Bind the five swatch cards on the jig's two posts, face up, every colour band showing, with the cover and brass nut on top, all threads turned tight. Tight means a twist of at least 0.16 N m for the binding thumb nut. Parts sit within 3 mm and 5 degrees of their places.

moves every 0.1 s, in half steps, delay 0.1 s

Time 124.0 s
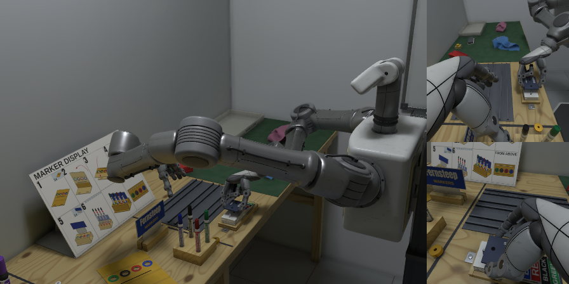C523 R510711612473585455417504556031t513516634i517578635m507549568r489547560e588665698 L466675588549587492483500401103t509510633i525388635m507387635r489387631e491607508

R496502491t501528494
R496500491498498501500t501528494
R498500491t501528494
R498500491t501528494
R498500491t501528494
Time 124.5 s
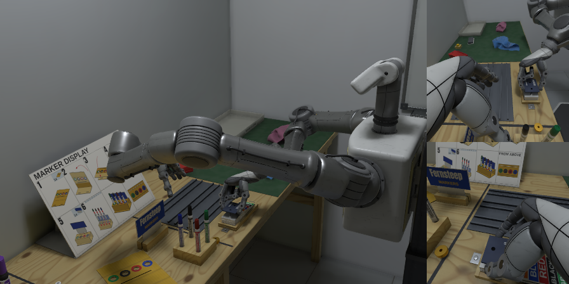C523 R509712610473584453416503554031t513516634i516578635m507549568r489547560e586667697 L466675588549587492483500401103t509510633i525388635m507387635r489387631e491607508

R499502496499498502500t501528494
R501504498t501528494
R502504501t501528494
R502504501t501528494
Rt501528494
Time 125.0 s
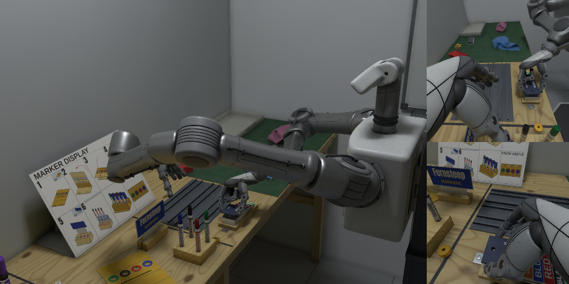C523 R508713608473584453416503554031t513516634i516578635m507549568r489547560e585668696 L466675588549587492483500401103t509510633i525388635m507387635r489387631e491607508

R502502501t501528494
R502502501t501528494
R502504501t501528494
R502504501t501528494e498496499
Rt501528494
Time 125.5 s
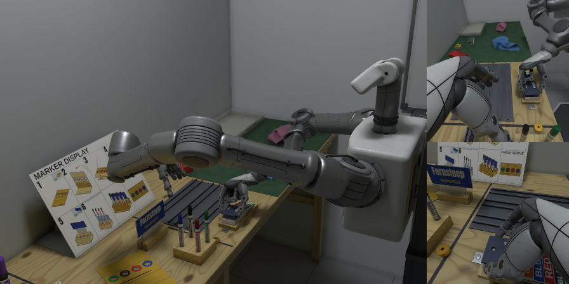C523 R508714608473584453416503554031t513516634i516578635m507549568r489547560e586669696 L466675588549587492483500401103t509510633i525388635m507387635r489387631e491607508

R502502499t501528494
R502506499t501528494
R502506501t501528494
R502506501t501528494
Rt501528494
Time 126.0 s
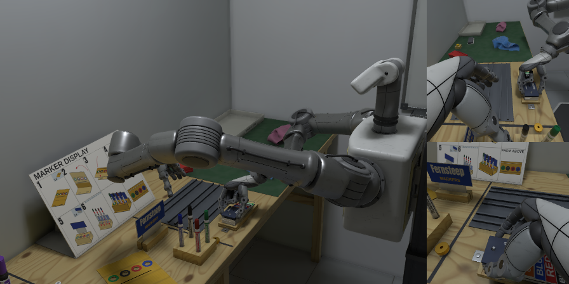C523 R508715608472584453416503554031t513516634i516578635m507549568r489547560e586669696 L466675588549587492483500402103t509510633i525388635m507387635r489387631e491607508

R502504499t501528494
R502504501t501528494
R502506501t501528494
Rt501528494
R502498501t501528494
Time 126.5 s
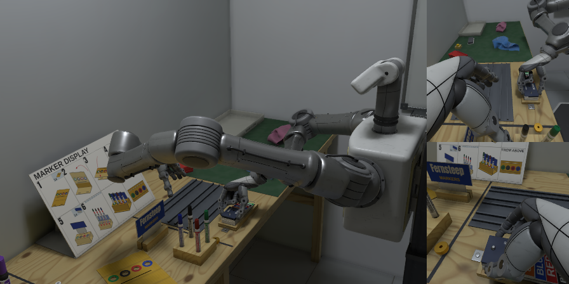C523 R508716608472584453416502554031t513516634i517578635m507549568r489547560e586670696 L467675588549587492483500401103t509510633i525388635m507387635r489387631e491607508

Rt502528494
Rt502528494
Rt502528494
Rt502528494
Rt502528494
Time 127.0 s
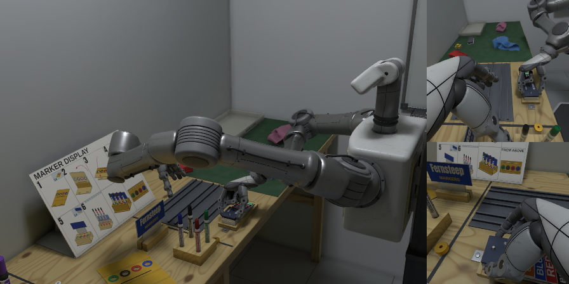C523 R508716609472584453416503554031t513516634i517578635m507549568r489547560e586670696 L466675588549587492483500402103t509510633i525388635m507387635r489387631e491607508

Rt502528494
R504500499500502500500t502528494
R504502499t502528494
R504502499499504498500t502527494
Rt502527494
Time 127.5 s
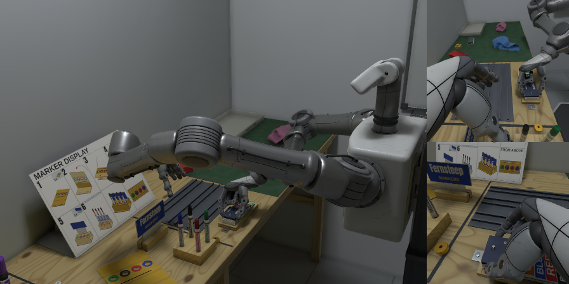C523 R508716608472584453416503555031t513517634i517578635m507549568r489547560e586670696 L466675588549587492483500401103t509510633i525388635m507387635r489387631e491607508

R502500499500504500500t502527494
R502500499t502527494
Rt502527494
R502500501t502527494
R502500501500498500500t502527494
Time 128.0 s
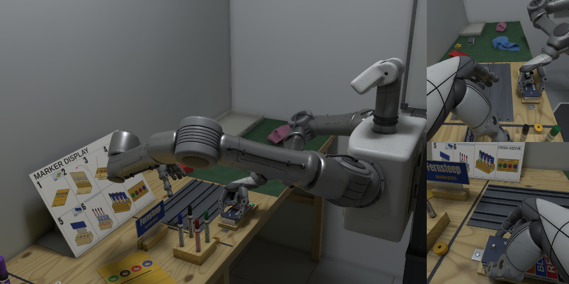C523 R508717608472584454418504557031t513517634i516579635m507549568r489547560e585671695 L466675588549587492483500401103t509510633i525388635m507387635r489387631e491607508

Rt502527494
R502500501t502527494
Rt502527494
Rt502527494
Rt502527494
Rt502523496i503477495
Rt501510499i501490499
Rt500499500i499500500
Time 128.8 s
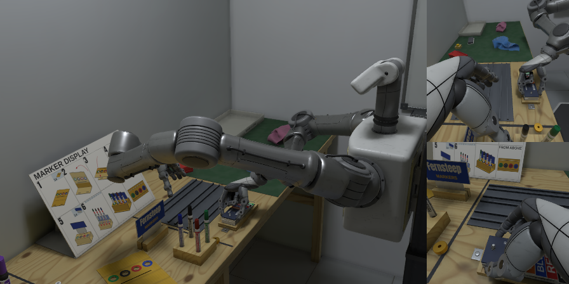C523 R508717608472584453417504556031t513517634i517579635m507549568r489547560e586671695 L466675588549587492483500401103t509510633i525388635m507387635r489387631e491607508

Ri499500500
Ri500501500
Rt500500499
Rt500499500i501502500
Rt499495500i500507500m500499502r500499502
Ri500509499m500498507r500499505
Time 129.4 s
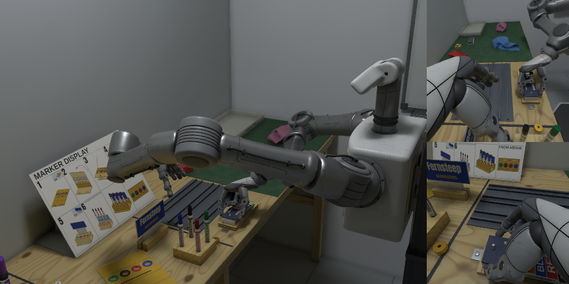C523 R508717608472584453417504556035t513514634i517582636m507549568r489547560e586671695 L466675588549587492483500402103t509510633i525388635m507387635r489387631e491607508

Rt500498500i500506499m500498508r500499506
Rt500501500i500502500m500499508r500499506
Rm500500506r500499505
Rr500498504
Rt500501500r500499503
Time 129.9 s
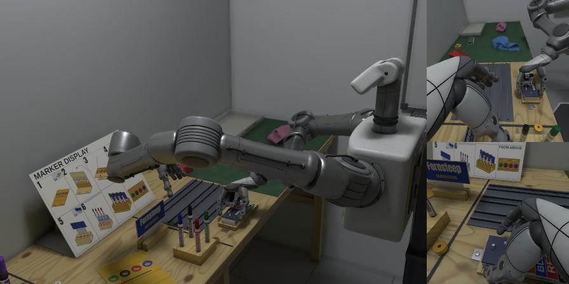C523 R508717608472584453417504556040t512512634i517589635m507546579r489545569e586671695 L466675588549587492483500402103t509510633i525388635m507387635r489387631e491607508

Rr500499502
Rm500500501
R502492499
R502486499
R501476496
R500466494499498502500t500499500i500499500
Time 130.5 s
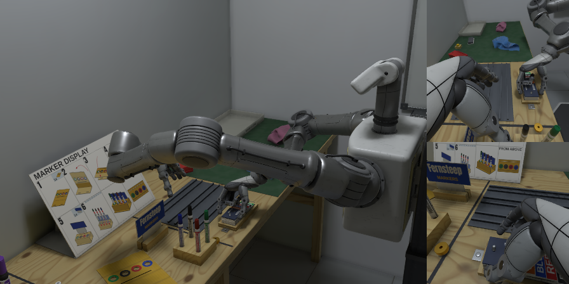C523 R508715608472584453417504556039t512512634i517589635m507547580r489543571e585671695 L466675588549587492483500401103t509510633i525388635m507387635r489387631e491607508

R495466480499496502500t501503500i500496500e481478493
R492472464499494504500t501506500i500492500e470484481
R485488450499494504500t502510500i500490500e465504471
R481508443499492504500t501509501i499495500e463520462
R484520447498494506500t501507501i500495500e469528462
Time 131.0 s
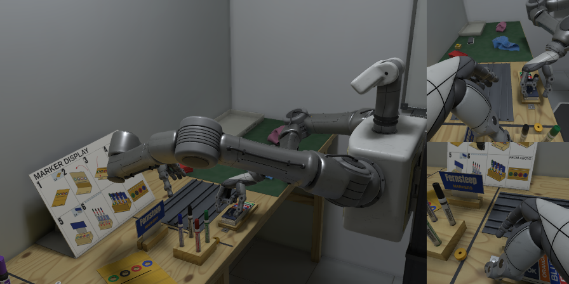C523 R505709599472583451415502552028t513519634i517580636m507547580r489543571e579668692 L466675588549587492483500402103t509510633i525388635m507387635r489387631e491607508

R489526459498496506500t499501500i500494499m500500499
R495524474t500498500i500499500m500501500
R499520487500498500500t500501500i500499500
R501510496t500507499i500495499
Rt500501500i500499500
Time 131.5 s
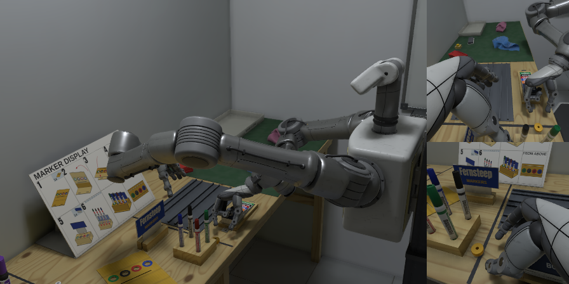C523 R502716591472582450413500549024t514523634i516577635m507547580r489543571e574674685 L466675588549587492483500402103t509510633i525388635m507387635r489387631e491607508

Rt500501500i500501500
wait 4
R504498501
hold
hold
R497502495
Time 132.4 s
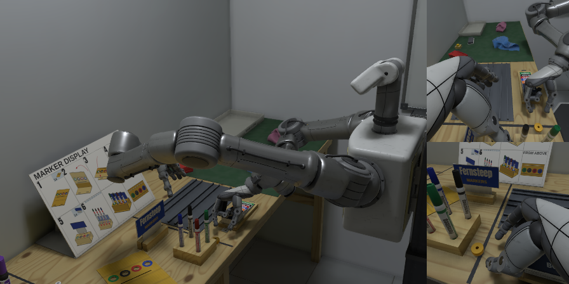C523 R502716591472582450413500549021t514525634i517577635m507548580r489543571e574674685 L466675588549587492483500401103t509510633i525388635m507387635r489387631e491607508

R491508487
R485512479499500502500
R483516474
R484518475e483510474
R489516480
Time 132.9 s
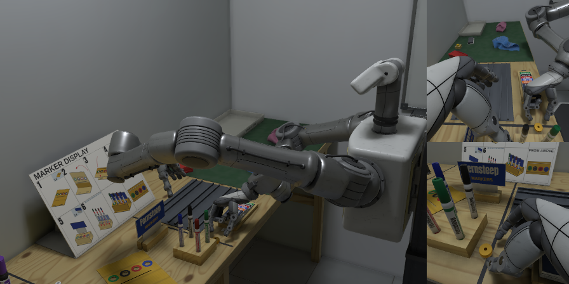C523 R498719586472582450413500549021t514525634i517577635m507548580r489543571e572677680 L466675588549587492483500402103t509510633i525388635m507387635r489387631e491607508

R493514488
R496516491
R498512491
R500508494
R501504496
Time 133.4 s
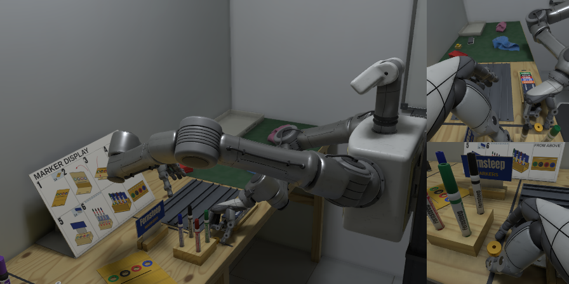C523 R496724583472582450413500549021t514525634i517577635m507548580r489543571e569680676 L466675588549587492483500402103t509510633i525388635m507387635r489387631e491607508

hold
Rt501502500i500499500
Rt501505500i500496500
Rt502509500i500492500
Rt502511500i500490500
Rt500502500i500499500
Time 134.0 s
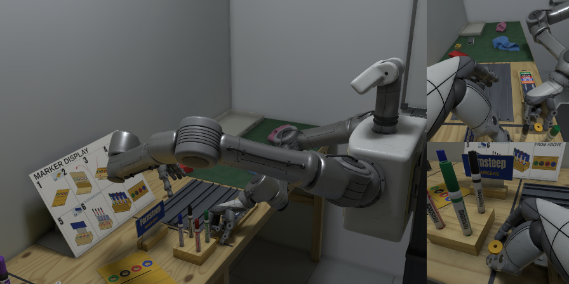C523 R496724583472582450413500549013t515531634i517571635m507548580r489543571e569681676 L466675588549587492483500401103t509510633i525388635m507387635r489387631e491607508

Rt500505498i500495498m500499499r500500499
Rt501510496i502490496m500500496r500500497
Rt501512497
Rt500507498i501495499m500500496r500500497
Rt500505499i500497500m500500497r500500497
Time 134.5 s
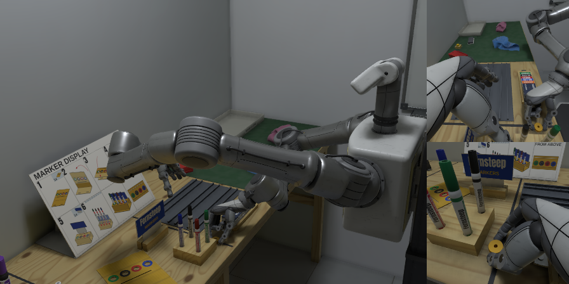C523 R496724583472582450413500549010t516532634i517569634m507548577r489543568e569681676 L466675588549587492483500401103t509510633i525388635m507387635r489387631e491607508

Rt500505499m500500497r500500497
Rt500504499m500500497r500500497
Rt500505499i500494499m500500497r500501497
hold
R504492501
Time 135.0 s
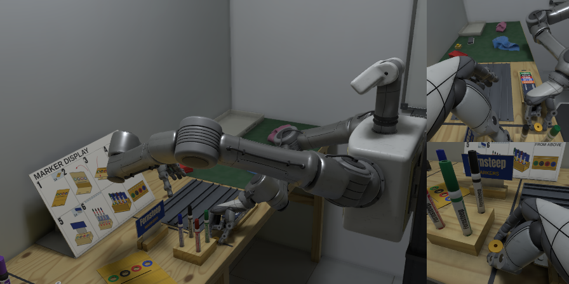C523 R496724583472582450413500549011t516532634i516570635m507548572r489544564e569681676 L466675588549587492483500402103t509510633i525388635m507387635r489387631e491607508

R504482501t500506499m500500499r500501499
R502464501e491474504
R501448502e488462507
R504434509500498500500t500507498i501494498e491450516
R508426517500492500500t500508498i501492498m500501499r500501499
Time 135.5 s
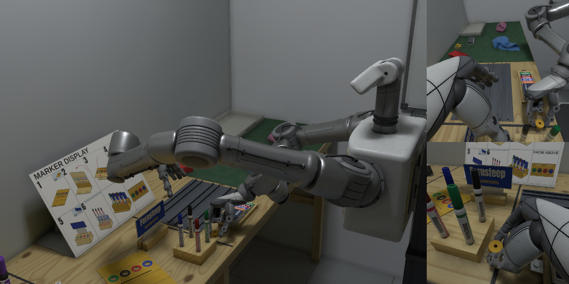C523 R496714583472582450413500549011t516532634i516570635m507548571r489545563e567673678 L466675588549587492483500402103t509510633i525388635m507387635r489387631e491607508

R510432530500486500500t500510497i501491497m500501498
R514446546500480500500t500511497i502490497r499501498
R519462564500472500500t500512497i502488497m500500498
R524478574500466500500t500513496i502487496e570444576
R528492577500464500500t501513496
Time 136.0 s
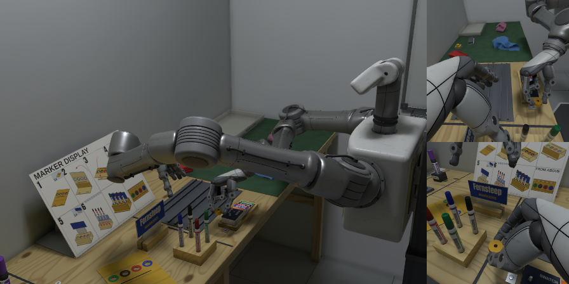C523 R500702594481582446405500532010t516533634i517569635m507548568r489546561e575662689 L466675588549587492483500401103t509510633i525388635m507387635r489387631e491607508

R531504573500466500500t500513496
R530514563500468500500t500513496
R525520551500472500500t500514496
R519522537500480500500t500514496
R512522524498486499500t500514496
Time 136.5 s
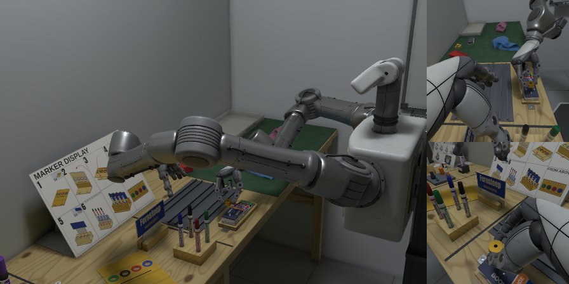C523 R507705611497582443400499504010t516533634i516569635m507548568r488546560e592651704 L466675588549587492483500401103t509510633i525388635m507387635r489387631e491607507

R507520512t500514496
R505512506500498500500t500509498i502492498
Rt499508498i501493498
Rt499505499i501495499
Rt499506499m500500501r501500501
